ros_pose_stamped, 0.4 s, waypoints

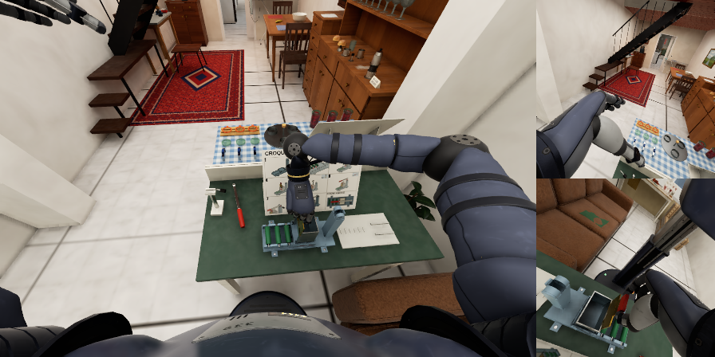R 387 -120 1014, 8 -11 -99, -100 -3 -7, 18, tips 14 24 124, 15 69 125, 6 45 63, -10 43 56, -22 42 51. L 496 278 1471, 60 -47 -65, -70 -70 -13, 96, tips 15 12 123, 21 -106 124, 4 -106 125, -13 -107 122, -28 -104 102. Base. Head -1 52. Camera 126 -1 1526, 62 -1 -78, -2 -100 0
right_pose: {position: {x: 0.3875, y: -0.1202, z: 1.0144}, orientation: {x: 0.713, y: -0.698, z: 0.064, w: 0.011}}
right_gripper: {position: 0.0178}
right_thumb: {thumb_x: 0.0137, thumb_y: 0.0243, thumb_z: 0.1241}
right_index: {index_x: 0.0147, index_y: 0.0693, index_z: 0.1253}
right_middle: {middle_x: 0.0065, middle_y: 0.0447, middle_z: 0.0629}
right_ring: {ring_x: -0.0104, ring_y: 0.0428, ring_z: 0.0558}
right_little: {little_x: -0.0218, little_y: 0.0418, little_z: 0.0506}
left_pose: {position: {x: 0.4963, y: 0.2781, z: 1.4710}, orientation: {x: 0.829, y: -0.371, z: 0.407, w: 0.101}}
left_gripper: {position: 0.0960}
left_thumb: {thumb_x: 0.0150, thumb_y: 0.0120, thumb_z: 0.1231}
left_index: {index_x: 0.0211, index_y: -0.1056, index_z: 0.1242}
left_middle: {middle_x: 0.0040, middle_y: -0.1062, middle_z: 0.1253}
left_ring: {ring_x: -0.0126, ring_y: -0.1069, ring_z: 0.1215}
left_little: {little_x: -0.0282, little_y: -0.1044, little_z: 0.1022}
base: {forward: 0.0000, left: 0.0000, turn_left: 0.000}
head: {pan: -0.018, tilt: 0.900}

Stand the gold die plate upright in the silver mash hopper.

right_pose: {position: {x: 0.3896, y: -0.1196, z: 1.0080}, orientation: {x: 0.719, y: -0.693, z: 0.058, w: 0.017}}
right_gripper: {position: 0.0028}
right_thumb: {thumb_x: 0.0159, thumb_y: 0.0459, thumb_z: 0.1183}
right_index: {index_x: 0.0178, index_y: 0.0484, index_z: 0.1193}
right_middle: {middle_x: 0.0065, middle_y: 0.0444, middle_z: 0.0634}
right_ring: {ring_x: -0.0106, ring_y: 0.0429, ring_z: 0.0558}
right_little: {little_x: -0.0212, little_y: 0.0412, little_z: 0.0506}
left_pose: {position: {x: 0.4961, y: 0.2777, z: 1.4711}, orientation: {x: 0.829, y: -0.371, z: 0.407, w: 0.101}}
base: {forward: 0.0001, left: -0.0001, turn_left: 0.000}
